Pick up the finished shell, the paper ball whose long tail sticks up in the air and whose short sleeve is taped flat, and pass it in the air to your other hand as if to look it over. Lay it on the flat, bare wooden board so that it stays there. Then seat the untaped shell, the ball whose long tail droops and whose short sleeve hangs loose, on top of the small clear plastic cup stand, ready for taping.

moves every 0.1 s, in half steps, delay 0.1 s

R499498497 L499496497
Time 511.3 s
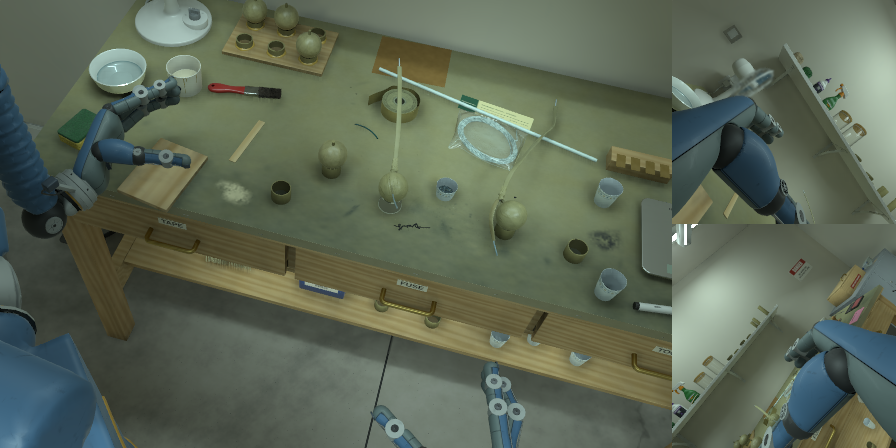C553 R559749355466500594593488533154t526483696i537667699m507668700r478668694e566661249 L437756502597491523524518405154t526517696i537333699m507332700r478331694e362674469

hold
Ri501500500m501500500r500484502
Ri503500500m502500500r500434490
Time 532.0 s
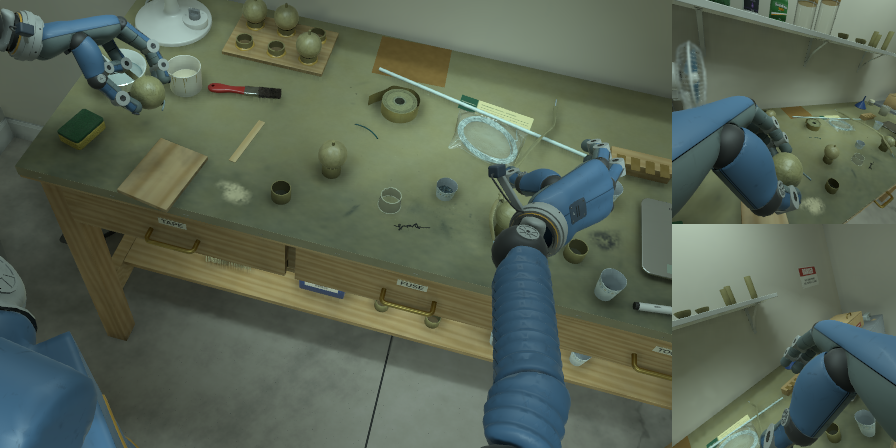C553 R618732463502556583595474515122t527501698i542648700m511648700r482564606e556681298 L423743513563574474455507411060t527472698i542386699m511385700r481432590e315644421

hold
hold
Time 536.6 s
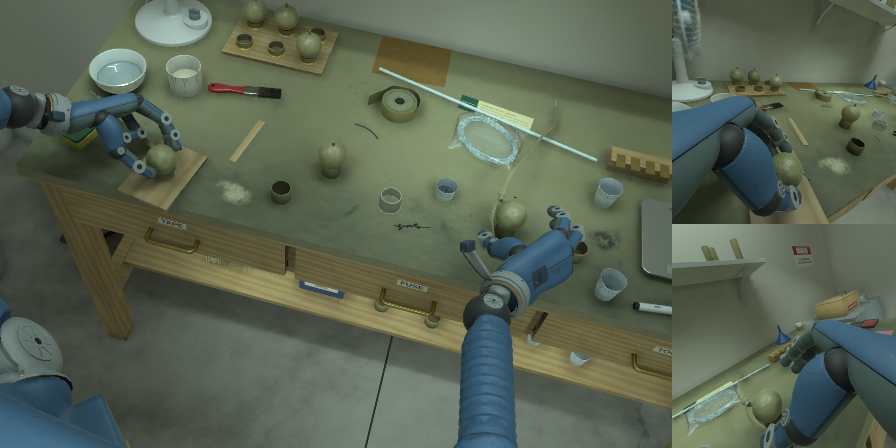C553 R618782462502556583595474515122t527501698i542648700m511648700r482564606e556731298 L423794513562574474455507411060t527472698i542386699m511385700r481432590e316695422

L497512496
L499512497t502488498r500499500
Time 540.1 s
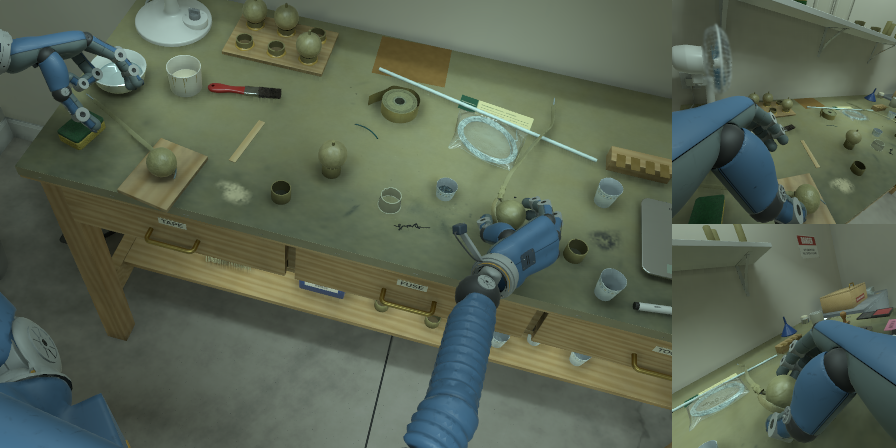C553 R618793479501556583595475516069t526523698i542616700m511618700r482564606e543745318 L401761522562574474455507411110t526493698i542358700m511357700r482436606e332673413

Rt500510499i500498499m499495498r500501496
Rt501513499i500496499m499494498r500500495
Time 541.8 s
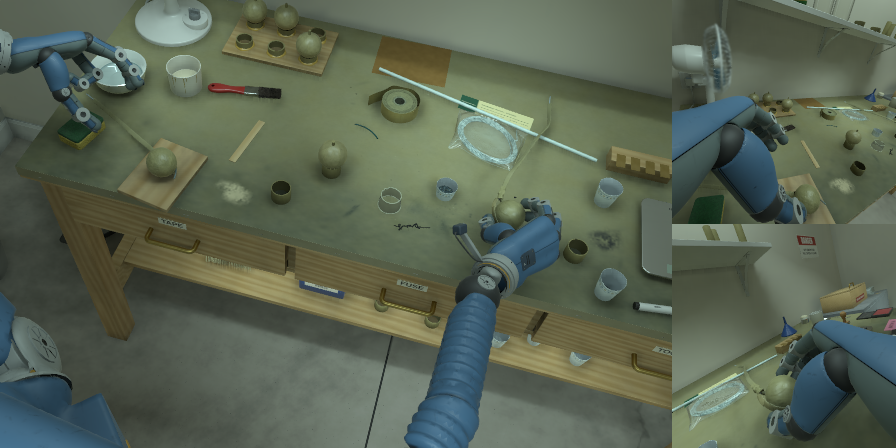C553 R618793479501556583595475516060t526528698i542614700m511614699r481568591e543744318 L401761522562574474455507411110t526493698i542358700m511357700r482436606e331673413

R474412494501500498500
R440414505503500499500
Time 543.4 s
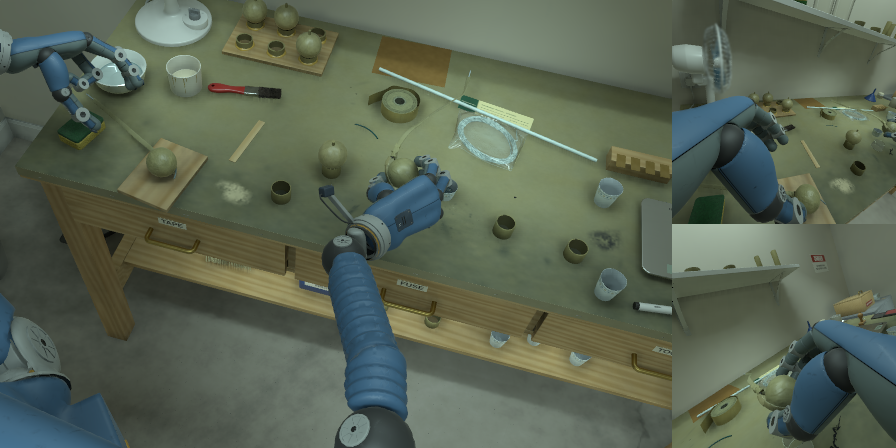C553 R557781494505549587594469512060t526528698i542614700m511614699r481568591e530729326 L401761522562574474455507411110t526493698i542358700m511357700r482436606e332673413

R492546498
R495526496
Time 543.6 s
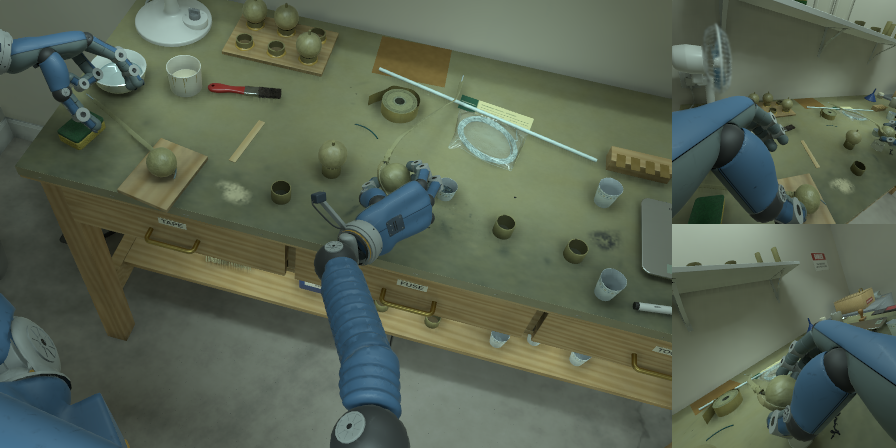C553 R555786495504549587594469512060t526528698i542614700m511614699r481568591e529732328 L401761522562574474455507411110t526493698i542358700m511357700r482436606e332673413

hold
hold
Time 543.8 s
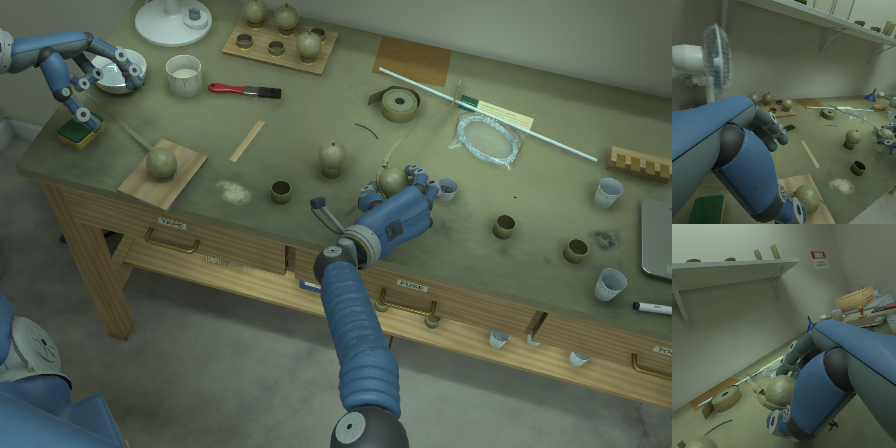C553 R554789495504548587594469513060t526528698i542614700m511614699r481568591e529734328 L401761522562574474455507411110t526493698i542358700m511357700r482436606e332673413

hold
hold
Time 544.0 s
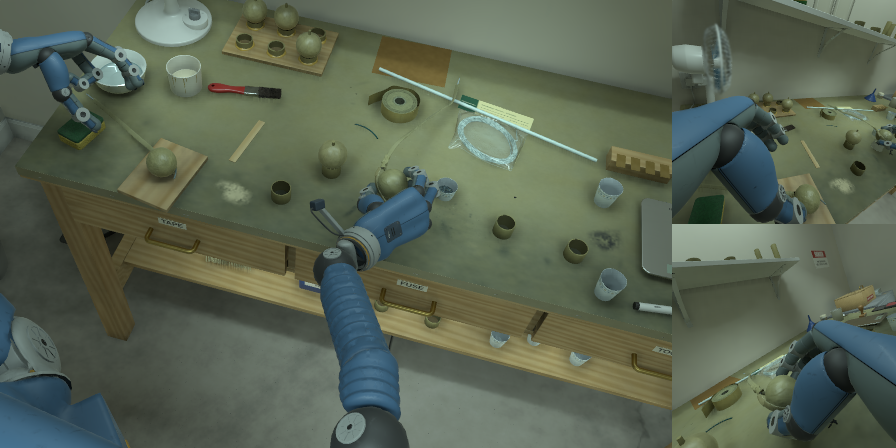C553 R554790495504549587594469513060t526528698i542614700m511614699r481568591e529734328 L401761522562574474455507411110t526493698i542358700m511357700r482436606e332673413

hold
Rt500510499m501496500r500501499
hold
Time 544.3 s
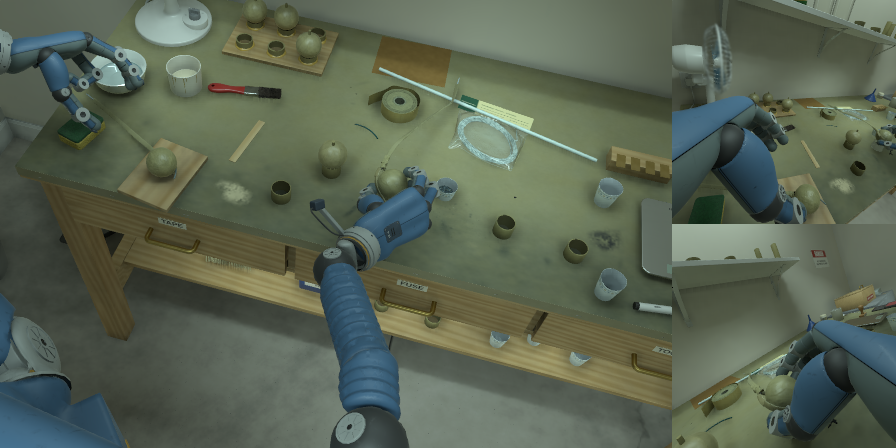C553 R554790495504549587594470513060t526528698i542614700m511614699r481568591e529734328 L401761522562574474455507411110t526493698i542358700m511357700r482436606e332673413

R502494496
R503496499
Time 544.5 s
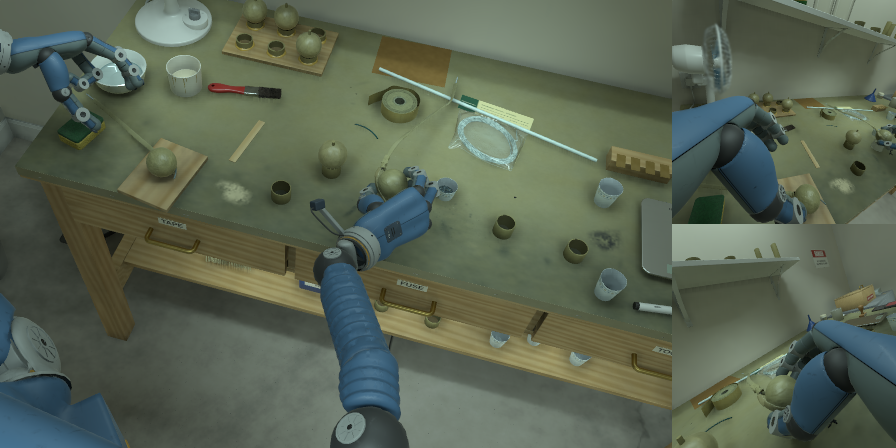C553 R554790495504549587594470513060t526528698i542614700m511614700r481569590e529734328 L401761522562574474455507411110t526493698i542358700m511357700r482436606e332673413

hold
hold
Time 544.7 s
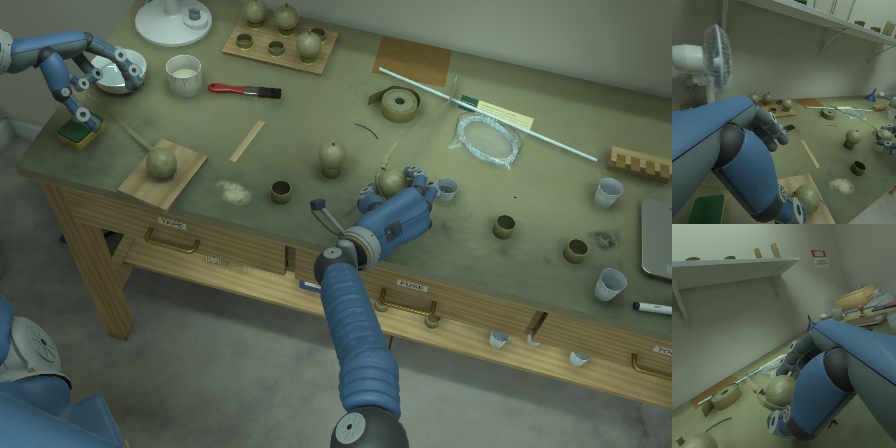C553 R554790495504549587594470513060t526528698i542614700m512614700r481569590e529734328 L401761522562574474455507411110t526493698i542358700m511357700r482436606e332673413

hold
R500494496
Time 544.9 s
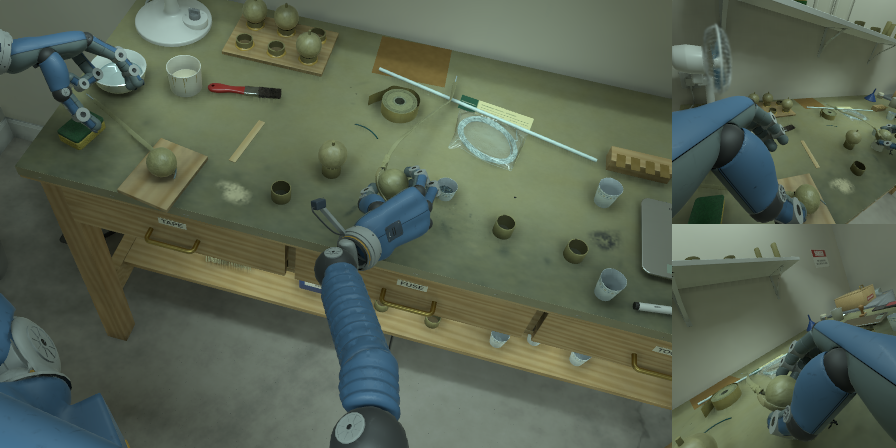C553 R555790495504549587594470513060t526528698i542614700m512614700r481569590e529735329 L401761522562574474455507411110t526493698i542358700m511357700r482436606e332673413

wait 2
R500498496
R498502495e497524507
R498508495e499532506
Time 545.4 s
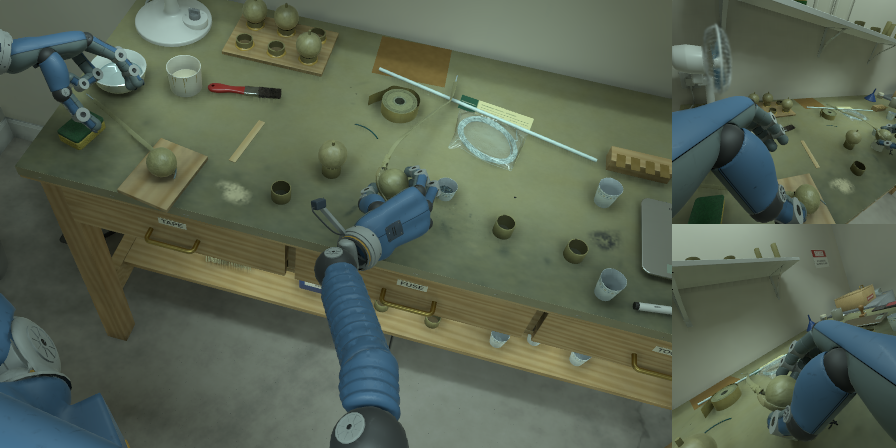C553 R555790495504549587594470513060t526528698i542614700m512614700r481569590e529735329 L401761522562574474455507411110t526493698i542358700m511357700r482436606e332673413

R498510495e501538507
R501512494e501538507
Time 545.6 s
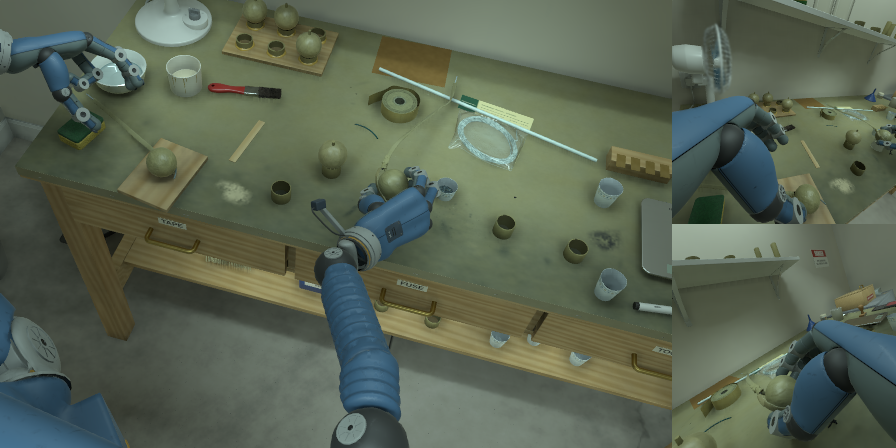C553 R554791495504549587594470513060t526528698i542614700m512614700r481569590e529736328 L401761522562574474455507411110t526493698i542358700m511357700r482436606e332673413

R501512494t502510499e502538505
R501510494e501536507
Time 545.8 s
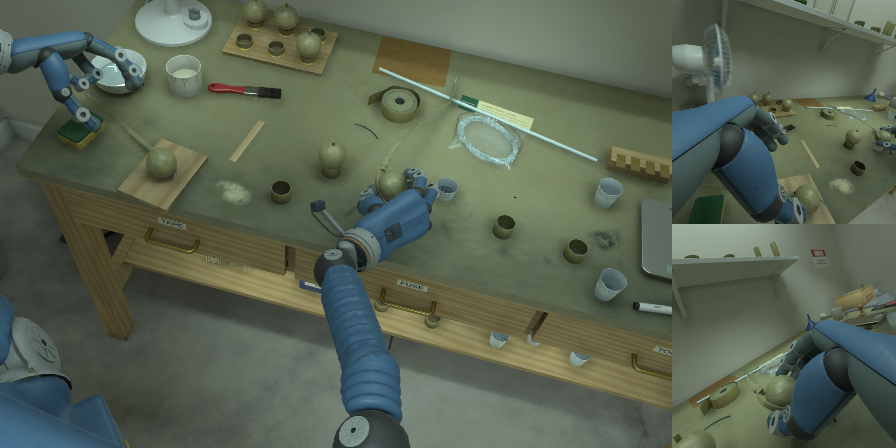C553 R555792495504549587594470513060t526528698i542614700m512614700r481569590e530738328 L401761522562574474455507411110t526493698i542358700m511357700r482436606e332673413

hold
hold
